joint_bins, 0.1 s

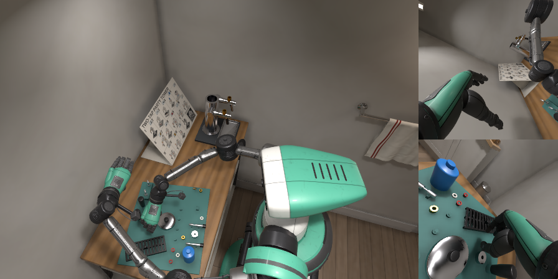R joints 78 19 -85 71 103 -50 -61, 547 68 853, 18 10 -98, -13 99 8, 13, tips 15 27 124, 15 67 125, 6 44 74, -10 40 66, -22 39 60. L joints 82 25 -43 65 108 -67 -73, 643 31 1162, 42 -50 -76, 14 86 -49, 96, tips 15 12 123, 21 -106 124, 4 -106 125, -13 -107 122, -28 -104 102. Torso joints 252. Base. Camera 169 501 2084, 18 -62 -76, -95 -30 2

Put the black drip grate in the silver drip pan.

127 111 133 105 132 120 112 37 128 128 128 128 128 128 128 128 128 128 128 128 128 128 128 128 128 128 128 128 128 128 255 128 128 128 128 128 128 128 128 128 128 128 128 128 128 128 128 128 128 128
